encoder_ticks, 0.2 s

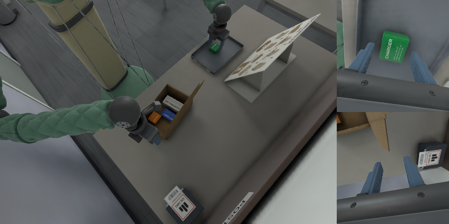R joints 30 45 -37 108 45 -90 -53, 753 -318 273, 25 1 -97, 97 2 25, 40. L joints 14 43 -35 98 43 -85 113, 644 367 51, 0 0 -100, 99 -14 0, 66. Torso joints 924. Base. Camera 941 -374 929, -29 25 -93, 80 59 -9
2387,2564,1626,3278,2560,1023,1448,40,2207,2541,1648,3161,2540,1084,3330,66,924,0,0,2048

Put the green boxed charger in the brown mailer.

2386,2564,1626,3278,2559,1024,1448,40,2207,2534,1635,3138,2533,1108,3325,66,925,0,0,2048
